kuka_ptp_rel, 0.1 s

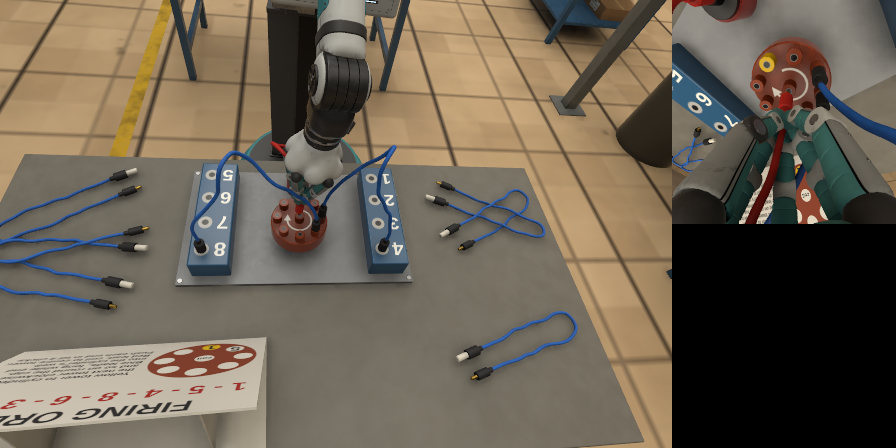R joints -5 48 78 -12 54 9, 702 14 973, 2 -16 -99, 100 5 1, 2, tips 0 -10 150, 8 -4 145, 7 5 151, -4 7 151, -9 -3 151. Torso joints 755. Base. Camera 1128 21 1537, -54 9 -84, -2 99 12

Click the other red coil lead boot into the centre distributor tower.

PTP_REL {A1 -0.06, A2 0.14, A3 -0.02, A4 -0.02, A5 -0.11, A6 0.09}
GRIP(12.5)
